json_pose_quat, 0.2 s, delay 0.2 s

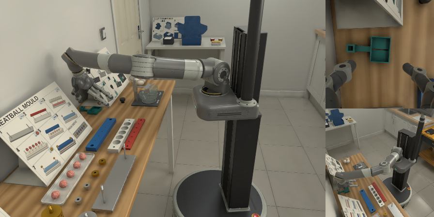R 739 -100 949, -8 -25 -97, -96 29 0, 96, tips 0 -61 176, 30 124 157, 0 58 179, -30 125 157. Base. Camera 331 1247 1556, 0 -89 -45, -100 2 -5
{"arm": {"position": [0.739, -0.100, 0.949], "rotation": [0.106, 0.592, -0.795, 0.078], "gripper": 0.096, "thumb": [0.000, -0.061, 0.176], "index": [0.030, 0.124, 0.157], "middle": [0.000, 0.058, 0.179], "ring": [-0.030, 0.125, 0.157]}, "base": [0.000, 0.000, 0.000]}

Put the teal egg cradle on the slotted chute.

{"arm": {"position": [0.737, -0.105, 0.918], "gripper": 0.070, "thumb": [0.000, -0.048, 0.176], "middle": [0.000, 0.044, 0.179]}}
